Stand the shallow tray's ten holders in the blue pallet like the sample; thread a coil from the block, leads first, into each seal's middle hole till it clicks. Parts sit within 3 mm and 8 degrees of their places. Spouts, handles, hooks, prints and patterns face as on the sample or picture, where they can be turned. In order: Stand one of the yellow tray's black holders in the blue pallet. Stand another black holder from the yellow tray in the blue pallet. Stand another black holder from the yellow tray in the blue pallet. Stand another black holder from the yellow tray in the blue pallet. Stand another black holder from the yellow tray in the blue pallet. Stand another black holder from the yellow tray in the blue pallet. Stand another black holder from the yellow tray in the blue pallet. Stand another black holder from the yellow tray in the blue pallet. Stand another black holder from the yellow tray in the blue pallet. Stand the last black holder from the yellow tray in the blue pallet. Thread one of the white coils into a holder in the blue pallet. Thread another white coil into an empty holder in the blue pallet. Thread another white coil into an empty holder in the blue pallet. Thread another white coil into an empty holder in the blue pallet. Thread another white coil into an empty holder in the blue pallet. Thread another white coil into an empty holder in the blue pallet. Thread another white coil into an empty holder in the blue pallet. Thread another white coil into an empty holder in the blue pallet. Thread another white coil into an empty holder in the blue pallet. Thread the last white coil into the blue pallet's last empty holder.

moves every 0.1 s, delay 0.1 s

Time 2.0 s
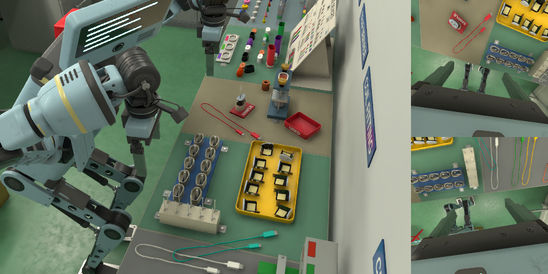C542 R470665412499600500486500401110e401631386 L505662508499600500485500401110e485637576

hold
R500497500 L499497500e503503499
R499491500e497490502 L499491500e508505496
R499483501e496481503 L499483500e508500494
R499477501500500499500e496476504 L499477500e502489495
R499473500e497475505 L499473500500500499500e497480496
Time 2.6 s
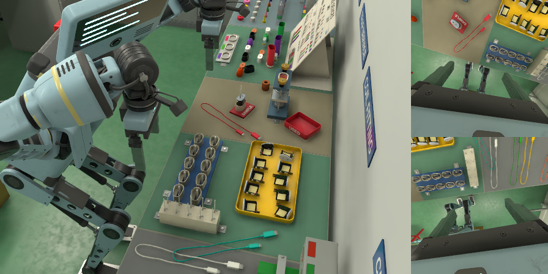C542 R470657412500600500486500401110e400624387 L505655508499600500485500401110e487636574

R500475499e499476504 L500475500e495479497
R501480500e499478503 L500480500e496480498
R501482500e499479502 L501482500e496480499
R500480500e499479502 L501480500e496479499
R500479500e500479502 L500480500e496479498
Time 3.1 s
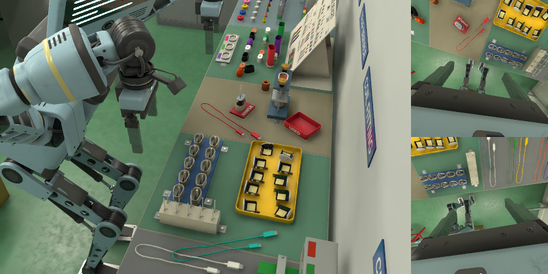C542 R470645412500600500486500401110e399611389 L505642508500600500485500401110e484624573

R501482500e500480502 L500483500e497481499
R501489500e500482500 L501488500500500501500e499484501
R501496500500500501500 L502496500
hold
hold
